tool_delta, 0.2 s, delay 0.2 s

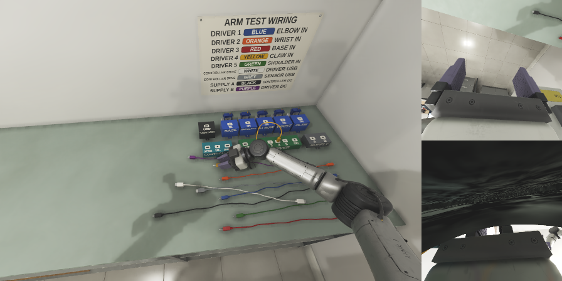R 49 629 369, -86 51 -4, 5 0 -100, 23. L -386 254 10, 0 100 0, 98 0 17, 94. Base. Head -10 52. Camera 1472, 0 79 62, 100 0 0

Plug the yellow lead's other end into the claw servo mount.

R500500500500500500477 L500500500 B500500500 E500500
